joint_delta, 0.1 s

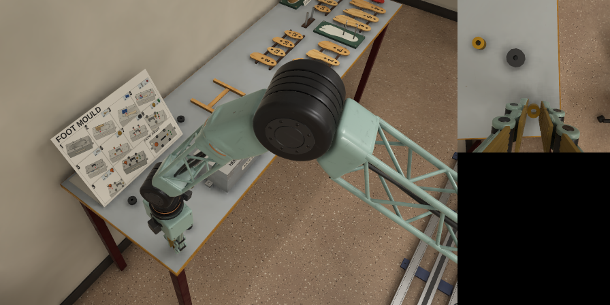R joints -14 58 89 -1 32 115, 871 214 49, 1 0 -100, -98 18 -1, 20. Torso joints 204. Base. Camera 428 548 1187, 36 -50 -79, -81 -59 1

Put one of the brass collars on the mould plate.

R528478516503507475491
